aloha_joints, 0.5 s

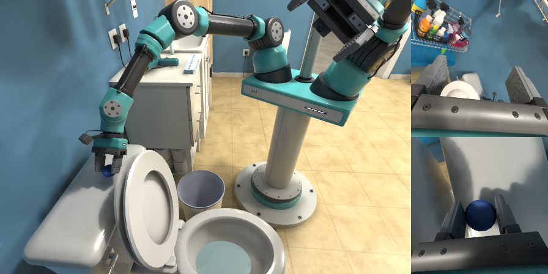R joints 9 67 59 19 21 120, 861 -299 350, 56 31 -77, 49 -87 0, 47. L joints -18 16 114 33 -33 172, 653 189 799, 98 -7 -18, 5 -80 60, 94. Camera 1040 284 868, -60 -52 -61, -64 77 -2
[-0.311, 0.275, 1.992, 0.584, -0.567, 2.998, 1.00, 0.154, 1.172, 1.037, 0.338, 0.365, 2.091, 0.50]

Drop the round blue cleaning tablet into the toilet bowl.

[-0.311, 0.275, 1.992, 0.585, -0.568, 2.997, 1.00, 0.149, 0.935, 1.439, 0.328, 0.261, 2.157, 0.46]
